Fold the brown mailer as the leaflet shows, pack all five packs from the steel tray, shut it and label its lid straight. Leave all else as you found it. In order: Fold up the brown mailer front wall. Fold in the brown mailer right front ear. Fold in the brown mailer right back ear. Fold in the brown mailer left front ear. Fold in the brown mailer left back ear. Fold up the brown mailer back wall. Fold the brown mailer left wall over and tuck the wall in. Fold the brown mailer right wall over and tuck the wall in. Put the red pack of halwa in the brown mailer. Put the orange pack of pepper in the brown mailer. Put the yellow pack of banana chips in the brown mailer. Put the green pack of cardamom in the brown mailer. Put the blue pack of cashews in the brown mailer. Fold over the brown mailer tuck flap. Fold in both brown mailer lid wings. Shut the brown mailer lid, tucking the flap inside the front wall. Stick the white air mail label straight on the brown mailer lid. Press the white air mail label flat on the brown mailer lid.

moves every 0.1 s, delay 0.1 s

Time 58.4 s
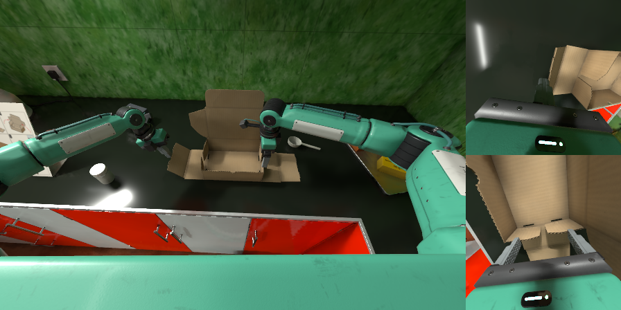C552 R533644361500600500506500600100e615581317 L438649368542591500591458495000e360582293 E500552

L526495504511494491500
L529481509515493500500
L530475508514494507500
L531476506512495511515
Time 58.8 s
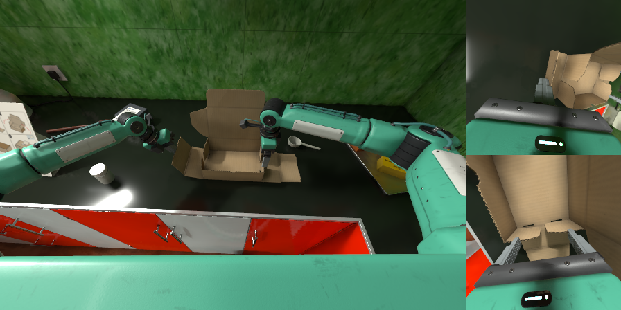C552 R533644361500600501506499600100e615581317 L448643371543588520590457495000e360582293 E500552

L531478506513495514500e517493525
L529480506512496517532e522492530
L528483504510497519500e529493535
L527486503509498520530
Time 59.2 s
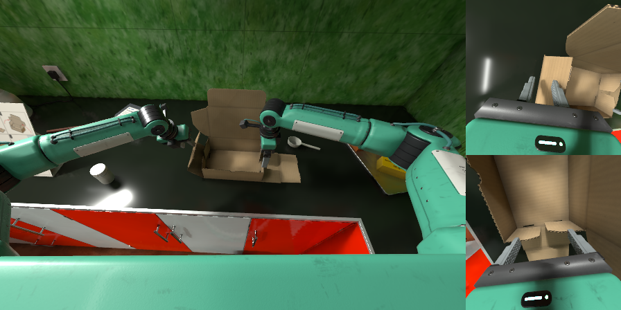C552 R533644361500600501506499600100e615581317 L461635372520591537598481495039e369579305 E500552

L526490502507499517500
L524497500504499512514
L521508499
L520518499500500502492
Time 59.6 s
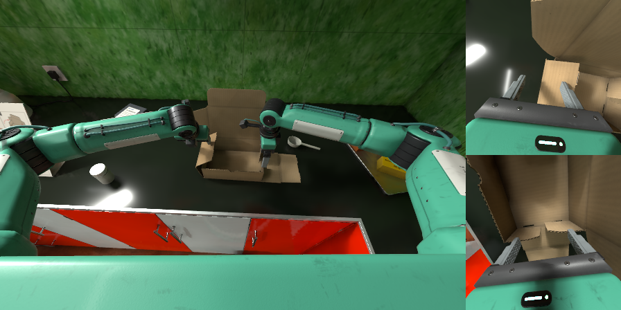C552 R533644361500600501506499600100e615581317 L471634372503590544600499495074e381580316 E500552

L514527499
L508533499500500501484e511515502
L503533499e508513500
L496536500499500501483
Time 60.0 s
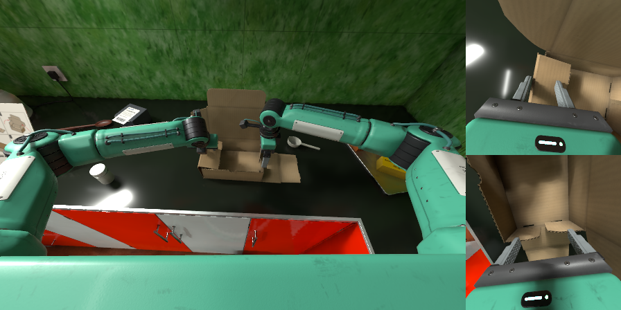C552 R533644361499600500506500600100e614582317 L476647372503589545600499495050e386586317 E500552

L495532500
L494523499500500501483
L495512499
L494505500500499501483
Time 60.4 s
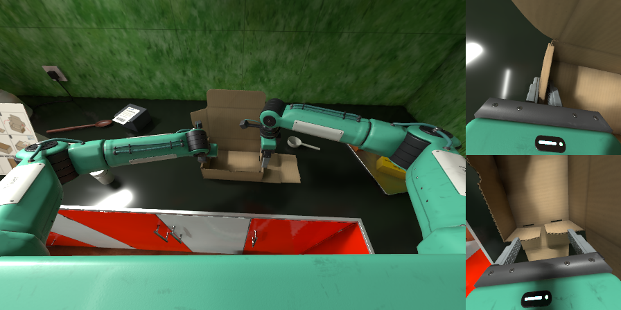C552 R533644361500600501506500600100e614582317 L475656372504589544600499494017e386591315 E500552

L493503500
L493503500
hold
hold
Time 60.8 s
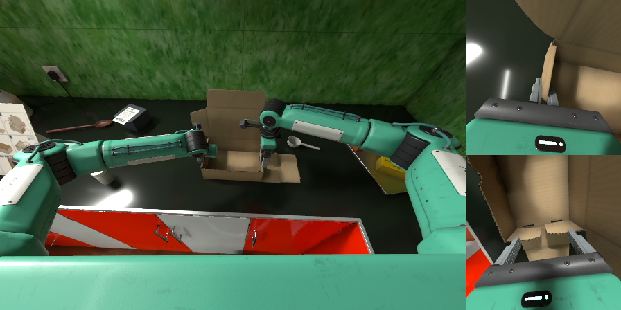C552 R532644361499600501506500600100e614582317 L474656372504589545600499494009e385591315 E500552

hold
R507491497500507499497 L497505500499498501508
R516477495500515499500 L500508500
R522477495500522500497 L501513500
R528487495500528501500 L500516500
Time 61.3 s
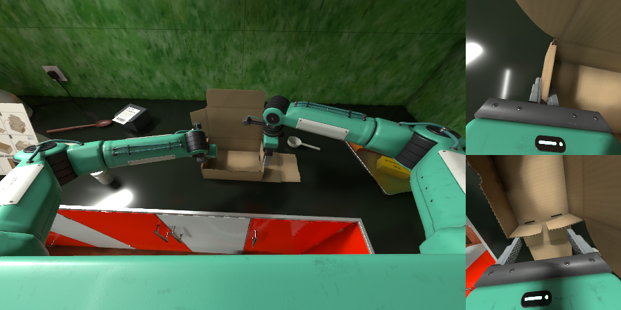C552 R538638360500600501522499598094e620579314 L475657372503590544600499494009e387591315 E500552

R531492495500531501497 L500519499
R529494495500529500500 L499522499e505507500
R517497498499517500497 L499521500501500501500e505507500
hold
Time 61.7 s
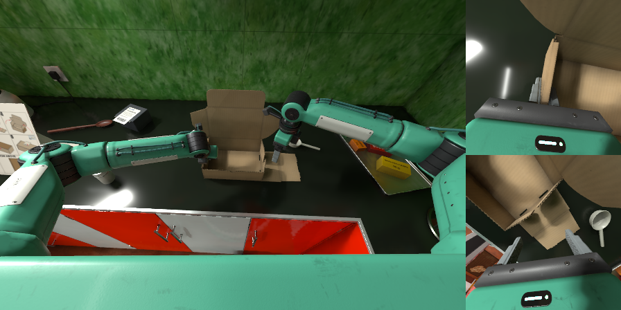C552 R550635358500600501560499580088e628579308 L474660373503591542600499495010e387592316 E500552

R499500502500500499497
R499500501500500499500
R500500501500500500497 L500518501
R500500501
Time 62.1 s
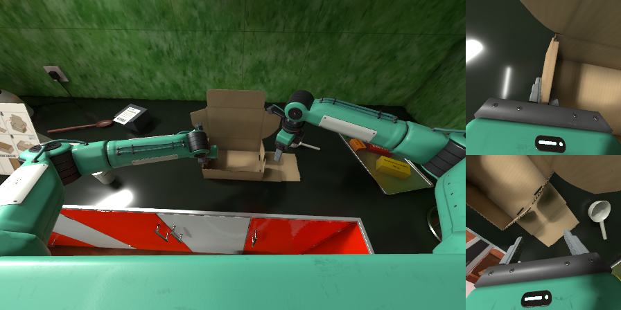C552 R550635358500600500562499579082e628579308 L475660373503591542600500494009e388592316 E500552

R500500501500500500497
hold
R500500502500500500497
R499500502
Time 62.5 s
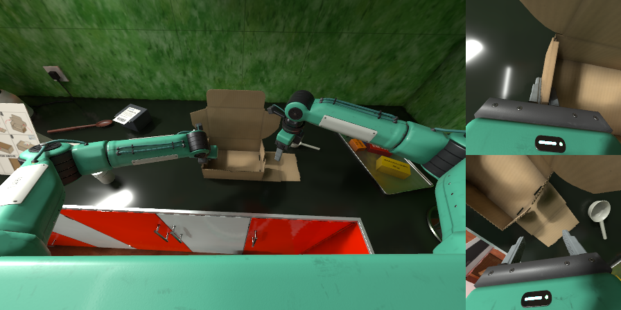C552 R550635358500600501562499579076e628579308 L475660373503591541600499494009e388592316 E500552

R499500502500500500497
hold
R500500501499500500497
hold
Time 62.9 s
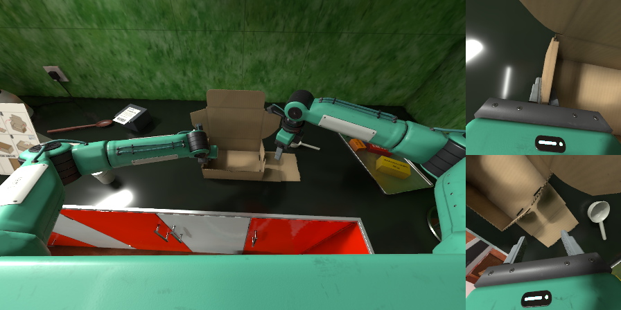C552 R550635359500600501562499579073e628579308 L474660373503591541600500494009e388592316 E500552

R500500500500500500497
hold
R500501501500500500497
R508505501500507500460 L500518501503499500515
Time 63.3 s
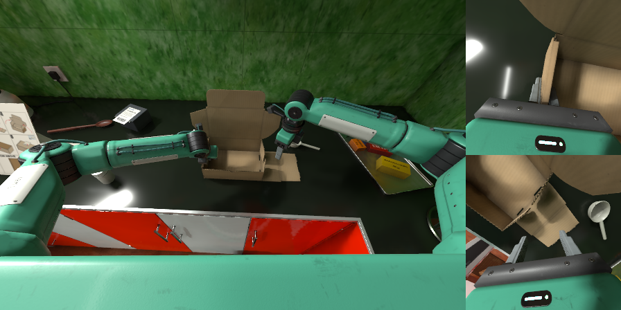C552 R550635359500600500562500579064e628579308 L474660373503591541600500494009e388592316 E500552

R524512502500524500460 L500518501503499500506
R537518503500536501465e519505480 L500515501
R541521502500540501500e520504478 L500508502504500501500
R540522502500540500494e519503478 L500505502504500501485
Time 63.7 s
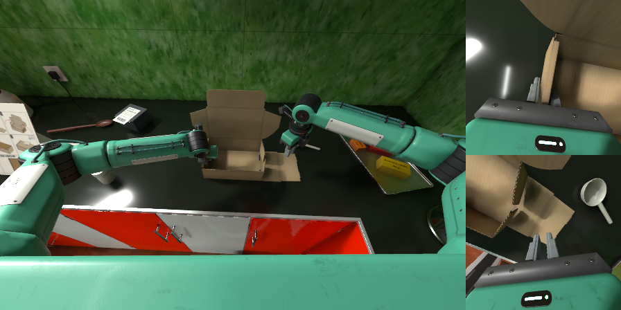C552 R562640359500600500587500549006e635580300 L474659372503591540600499494015e387591316 E500552

R538524502500539500500 L500505502
R531530501500532500500
R518539500500518500500 L500505502504499500500
R508540500500507500500
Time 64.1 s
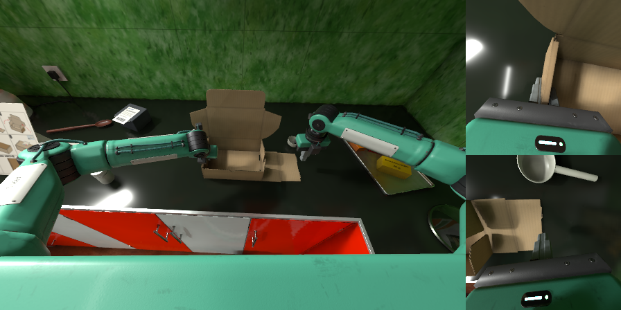C552 R576653359500600500600500498000e639585292 L474659372503591541600500494009e387591315 E500552

R502529500
R500515500501501500500
R499505499 L500505501
hold
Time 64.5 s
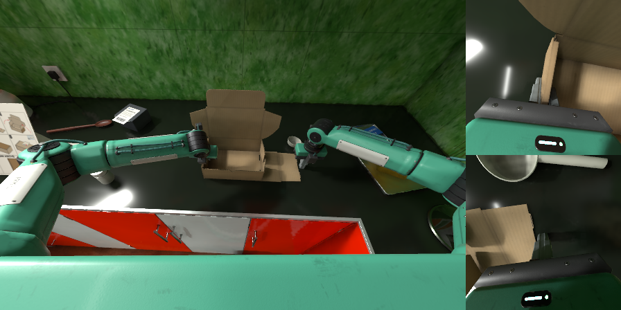C552 R578663359500600500600500494000e638588292 L474659372503591541600500494009e387591315 E500552

hold
R497502498
R494501497500502500500
R490501497
R488500498
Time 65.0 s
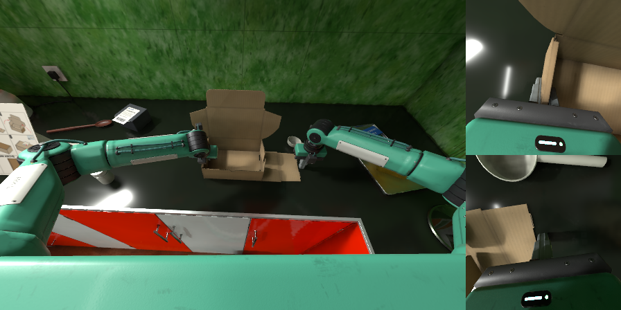C552 R576663359500600501600500492000e638588292 L474659372503591541600500494009e387591315 E500552

R491496499
R493491499500499501500
R492482500500499507500
R490476500501500514500
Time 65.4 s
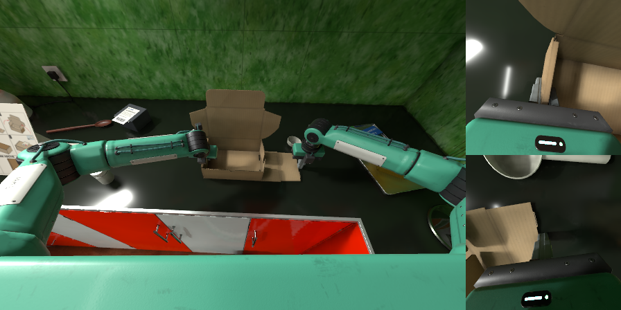C552 R575661359499600500600501492000e638587292 L474659372503591541600500494009e387591315 E500552

R487477500501500518500
R486480499501499519500
R485483499502499519500e509497488
R484487500503500519500
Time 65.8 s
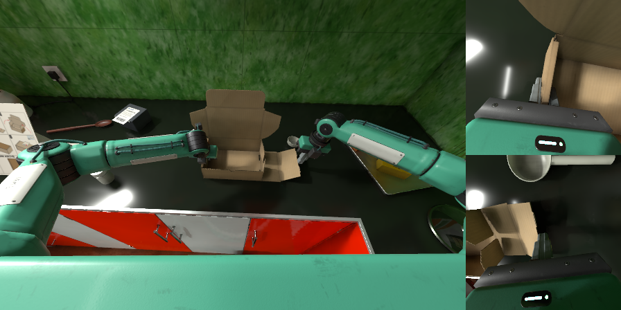C552 R571652359474597502596526493000e643585286 L474659372503591541600500494009e387591315 E500552

R482496501505501518500
R479503502507502515500
R476495507511505507500
R474481511514507499500
